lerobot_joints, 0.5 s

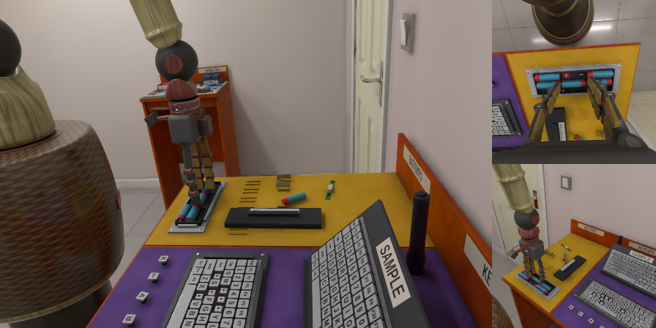R joints 15 5 48 112 0 14 10, 393 -97 45, 1 0 -100, 42 91 0, 61. Torso joints 256. Camera 346 -828 394, 20 90 -39, 96 -25 -11
{"j1.pos": 15.0, "j2.pos": 5.2, "j3.pos": 48.0, "j4.pos": 112.0, "j5.pos": -0.4, "j6.pos": 14.0, "j7.pos": 10.4, "grip.pos": 47, "t1.pos": 255.9}

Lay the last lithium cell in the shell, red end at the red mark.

{"j1.pos": 16.5, "j2.pos": 12.6, "j3.pos": 42.0, "j4.pos": 100.1, "j5.pos": 0.2, "j6.pos": 24.5, "j7.pos": 34.9, "grip.pos": 50, "t1.pos": 256.0}
